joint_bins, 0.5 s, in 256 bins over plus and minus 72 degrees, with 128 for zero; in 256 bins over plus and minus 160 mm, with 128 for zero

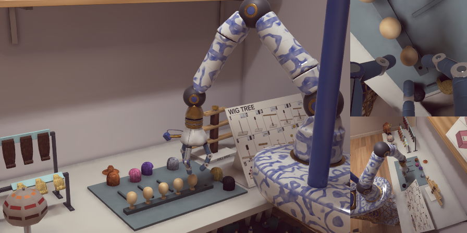R joints -17 38 16 118 -23 27 111, 405 203 107, 0 -1 -100, 50 -87 0, 44, tips 0 -30 147, 26 15 147, -26 15 147. Torso joints 588. Base. Camera -735 1090 747, 78 -55 -30, -58 -82 1

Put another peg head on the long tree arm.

126 131 126 127 127 125 129 78 128 128 128 128 128 128 128 128 128 128 128 128 128
